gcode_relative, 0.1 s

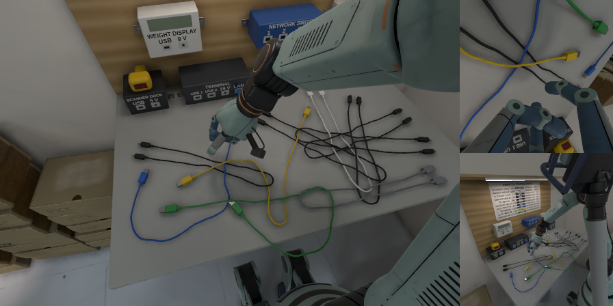R 385 137 915, 13 44 -89, 27 85 46, 34, tips 0 28 102, 20 11 146, -20 11 146. Base. Head -15 56. Camera 55 192 1371, 54 -14 -83, -26 -97 0

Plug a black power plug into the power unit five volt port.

G91 G1 X13.4 Y-23.5 Z0.8 A-0.2 B0.0 C-4.1 S33.6
M100 (index) -0.8 0.0 1.0
